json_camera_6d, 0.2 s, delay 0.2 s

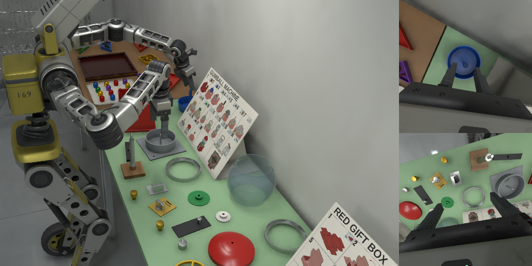R -140 -24 1466, -5 84 54, -38 -52 76, 110. L -48 -220 1987, 22 69 69, 59 46 -66, 40. Base. Camera 1024, 5 -84 -54
{"right": {"position": [-0.140, -0.024, 1.466], "rotation": [-0.924, 0.164, -0.344, -0.377, -0.522, 0.765], "gripper": 0.110}, "left": {"position": [-0.048, -0.220, 1.987], "rotation": [0.774, -0.553, 0.309, 0.594, 0.464, -0.657], "gripper": 0.040}, "base": [0.000, 0.000, 0.000]}

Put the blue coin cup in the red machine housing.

{"right": {"position": [-0.140, -0.024, 1.466], "rotation": [-0.925, 0.164, -0.344, -0.377, -0.522, 0.765], "gripper": 0.110}, "left": {"position": [-0.046, -0.212, 1.995], "rotation": [0.766, -0.562, 0.312, 0.602, 0.456, -0.656], "gripper": 0.040}, "base": [0.000, 0.000, 0.000]}
